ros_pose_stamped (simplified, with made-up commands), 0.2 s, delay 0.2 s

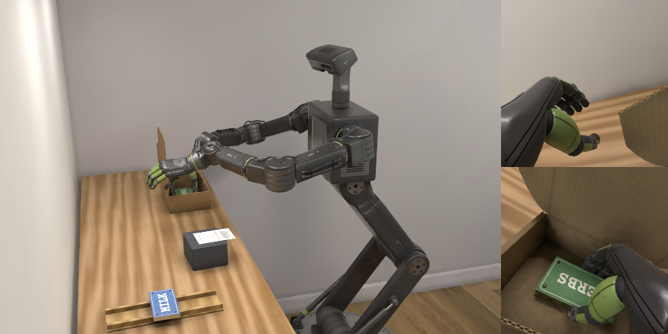R 581 -183 30, 3 27 -96, 100 5 4, 61, tips 15 9 125, 21 84 126, 4 84 125, -12 85 122, -28 84 109. L 685 35 157, 49 -30 -82, -87 -23 -43, 45, tips 15 -17 125, 21 -77 125, 4 -77 125, -12 -78 122, -27 -80 109. Base. Camera 766 1898 840, -20 -93 -32, -98 22 -2
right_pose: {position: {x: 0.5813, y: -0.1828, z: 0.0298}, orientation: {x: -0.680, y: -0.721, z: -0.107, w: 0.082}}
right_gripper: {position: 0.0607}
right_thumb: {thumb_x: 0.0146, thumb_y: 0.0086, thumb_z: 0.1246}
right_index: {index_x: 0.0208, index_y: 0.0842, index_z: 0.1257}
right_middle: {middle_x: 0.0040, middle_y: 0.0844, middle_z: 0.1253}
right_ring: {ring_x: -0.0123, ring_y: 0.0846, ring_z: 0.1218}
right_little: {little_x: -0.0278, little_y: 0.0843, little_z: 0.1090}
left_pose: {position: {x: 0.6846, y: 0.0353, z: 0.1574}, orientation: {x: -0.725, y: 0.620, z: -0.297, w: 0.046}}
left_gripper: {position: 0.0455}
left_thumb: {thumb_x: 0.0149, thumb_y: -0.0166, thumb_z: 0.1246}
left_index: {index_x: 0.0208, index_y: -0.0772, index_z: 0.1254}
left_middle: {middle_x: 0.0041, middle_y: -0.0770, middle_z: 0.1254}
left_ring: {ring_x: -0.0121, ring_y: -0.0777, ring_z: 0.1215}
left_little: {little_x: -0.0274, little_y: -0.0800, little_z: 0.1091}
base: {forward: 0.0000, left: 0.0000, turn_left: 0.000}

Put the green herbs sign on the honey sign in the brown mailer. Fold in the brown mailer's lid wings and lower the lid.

right_pose: {position: {x: 0.5815, y: -0.1831, z: 0.0276}, orientation: {x: -0.680, y: -0.721, z: -0.107, w: 0.082}}
right_gripper: {position: 0.0458}
right_thumb: {thumb_x: 0.0146, thumb_y: 0.0386, thumb_z: 0.1196}
right_index: {index_x: 0.0206, index_y: 0.0712, index_z: 0.1247}
right_middle: {middle_x: 0.0045, middle_y: 0.0751, middle_z: 0.1241}
right_ring: {ring_x: -0.0125, ring_y: 0.0802, ring_z: 0.1214}
right_little: {little_x: -0.0278, little_y: 0.0813, little_z: 0.1090}
left_pose: {position: {x: 0.6848, y: 0.0345, z: 0.1576}, orientation: {x: -0.725, y: 0.620, z: -0.297, w: 0.046}}
left_gripper: {position: 0.0463}
left_thumb: {thumb_x: 0.0149, thumb_y: -0.0159, thumb_z: 0.1247}
left_index: {index_x: 0.0208, index_y: -0.0770, index_z: 0.1256}
left_middle: {middle_x: 0.0041, middle_y: -0.0776, middle_z: 0.1246}
left_ring: {ring_x: -0.0121, ring_y: -0.0775, ring_z: 0.1215}
left_little: {little_x: -0.0279, little_y: -0.0798, little_z: 0.1092}
base: {forward: 0.0000, left: 0.0001, turn_left: 0.000}
